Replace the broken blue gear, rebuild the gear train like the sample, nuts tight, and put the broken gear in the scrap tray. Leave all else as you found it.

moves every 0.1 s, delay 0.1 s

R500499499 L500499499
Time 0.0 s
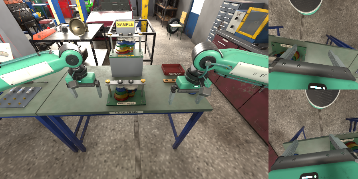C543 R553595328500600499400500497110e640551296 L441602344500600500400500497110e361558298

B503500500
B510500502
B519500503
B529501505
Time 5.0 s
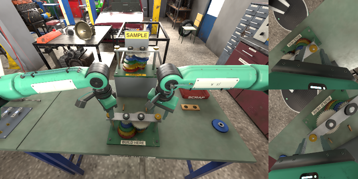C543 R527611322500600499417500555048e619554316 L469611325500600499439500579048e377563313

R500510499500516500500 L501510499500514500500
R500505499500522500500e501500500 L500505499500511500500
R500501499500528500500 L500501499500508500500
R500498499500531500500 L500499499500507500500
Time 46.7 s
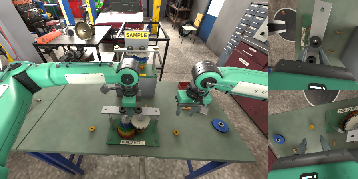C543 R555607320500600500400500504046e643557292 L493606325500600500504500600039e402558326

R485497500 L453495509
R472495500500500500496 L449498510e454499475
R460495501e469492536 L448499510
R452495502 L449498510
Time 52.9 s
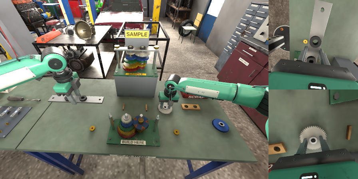C543 R551650362500600500400500504042e626574310 L428603340500600500504500600039e352559286

R500495499
R499484498
R496472495
R489463488
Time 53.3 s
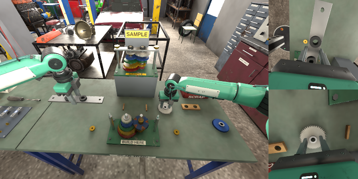C543 R551647362500600499400500504042e626573310 L428603340500600500504500600039e352559286

R483459482
R478459478
R475460476
R474460475
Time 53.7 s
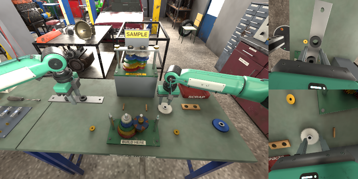C543 R544630355500600500400500504042e626566311 L428603340500600500504500600039e352559287

R473460475e487480512
R472462474
R471465472
R468471469
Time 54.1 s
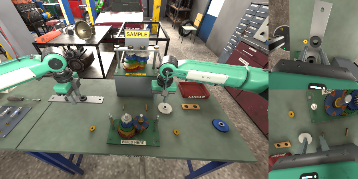C543 R532613345500600500400500504042e620558316 L428603340500600500504500600039e353559287

R465479466
R463489465
R465500467
R472510472
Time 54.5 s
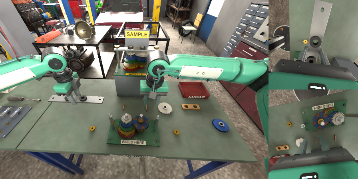C543 R517604331500600500400500504042e609554323 L428603340500600500504500600039e353559287

R481519480
R491525490
R498527497
R502528499e501513500
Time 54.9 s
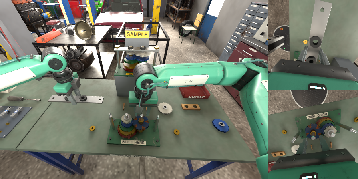C543 R508612323501600500400501504042e600557327 L428603340500600500504500600039e353559287

R502525499
R501520499
R500513499
R501506500
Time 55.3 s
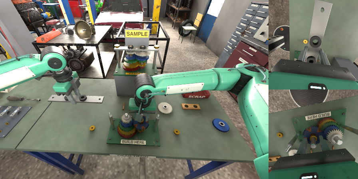C543 R508622322500600499400500504042e600562327 L428602340500600500504500600039e353559287

hold
hold
R501499498501500500460
R501499498501500500460
